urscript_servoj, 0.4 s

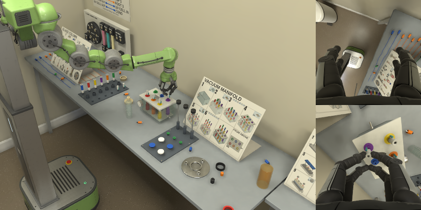R joints 24 44 20 32 145 119 -43, 629 -418 162, 3 9 -100, -93 36 0, 7, tips 18 -11 146, 18 12 146, -18 6 144, -18 -5 145. L joints 85 10 77 28 114 156 -133, 121 686 285, 0 -1 -100, 95 32 0, 126, tips 18 74 147, 18 -74 147, -18 -74 147, -18 74 147. Torso joints 791. Base. Camera -418 -1652 1204, 51 64 -58, 78 -62 0
servoj([0.4257, 0.7718, 0.3525, 0.5525, 2.5373, 2.0748, -0.7499]) # right
rq_move(240) # right
set_thumb([0.018, -0.011, 0.146]) # right
set_index([0.018, 0.012, 0.146]) # right
set_middle([-0.018, 0.006, 0.144]) # right
set_ring([-0.018, -0.005, 0.145]) # right
servoj([1.4908, 0.1797, 1.3386, 0.4947, 1.9812, 2.7142, -2.3228]) # left
rq_move(0) # left
set_thumb([0.018, 0.074, 0.147]) # left
set_index([0.018, -0.074, 0.147]) # left
set_middle([-0.018, -0.074, 0.147]) # left
set_ring([-0.018, 0.074, 0.147]) # left
set_torso([0.791])
set_base([0.000, 0.000, 0.0000])

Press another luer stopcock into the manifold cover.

servoj([0.4252, 0.7839, 0.3181, 0.5444, 2.5604, 2.0319, -0.7444]) # right
rq_move(255) # right
set_thumb([0.018, -0.003, 0.143]) # right
set_index([0.018, 0.001, 0.142]) # right
set_middle([-0.018, -0.002, 0.141]) # right
set_ring([-0.018, 0.002, 0.141]) # right
set_base([0.000, 0.000, -0.0001])
